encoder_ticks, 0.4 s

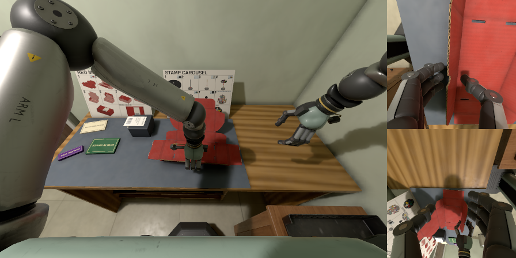R joints 135 76 -118 119 -82 21 -46, 458 -350 229, 16 25 -95, -99 1 -17, 66, tips 0 -43 145, 23 41 147, 0 41 147, -23 41 147. L joints 119 1 -128 112 -46 14 11, 423 -4 61, 0 0 -100, 100 -10 0, 33, tips 0 27 145, 23 -23 147, 0 -23 147, -23 -23 147. Torso joints 737. Base. Head 0 48. Camera 133 -3 612, 67 0 -75, 0 -100 0
3584,2912,709,3401,1116,2287,1524,66,0,-43,145,23,41,147,0,41,147,-23,41,147,3404,2057,587,3325,1530,2208,2176,33,0,27,145,23,-23,147,0,-23,147,-23,-23,147,737,0,0,2048,2048,2594

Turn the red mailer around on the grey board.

3584,2912,709,3402,1116,2286,1524,66,0,-43,145,23,41,147,0,41,147,-23,41,147,3415,2063,595,3330,1525,2218,2177,36,0,28,145,23,-26,146,0,-26,147,-23,-26,147,737,0,0,2048,2048,2594
